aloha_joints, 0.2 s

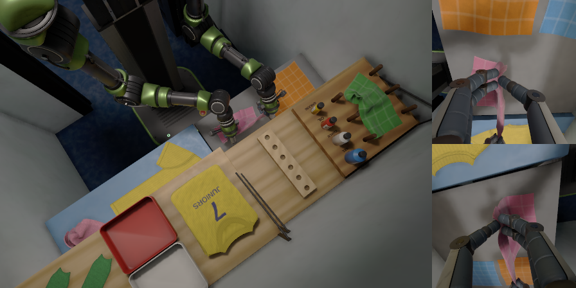R joints -48 8 88 143 71 59, 461 92 119, 7 -1 -100, -99 12 -7, 0, tips 0 -14 143, 12 -1 145, -12 2 144. L joints 12 -10 108 12 -57 162, 476 287 121, 6 0 -100, 100 -5 6, 0, tips 0 -2 143, 12 -17 146, -12 -16 145. Torso joints 679. Base. Camera 664 -109 1376, -16 10 -98, 57 82 0
[0.218, -0.169, 1.894, 0.214, -0.991, 2.825, 0.00, 0.000, -0.002, 0.143, 0.012, -0.017, 0.146, -0.012, -0.016, 0.145, -0.832, 0.146, 1.538, 2.503, 1.244, 1.022, 0.00, 0.000, -0.014, 0.143, 0.012, -0.001, 0.145, -0.012, 0.002, 0.144, 0.679, 0.000, 0.000, 0.000]

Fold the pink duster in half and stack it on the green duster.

[0.212, -0.138, 1.795, 0.240, -0.890, 2.805, 0.00, 0.000, -0.013, 0.137, 0.012, -0.005, 0.142, -0.012, -0.007, 0.143, -0.808, 0.177, 1.435, 2.467, 1.155, 1.061, 0.00, 0.000, -0.004, 0.139, 0.012, -0.011, 0.140, -0.012, -0.006, 0.140, 0.679, 0.000, 0.000, 0.000]
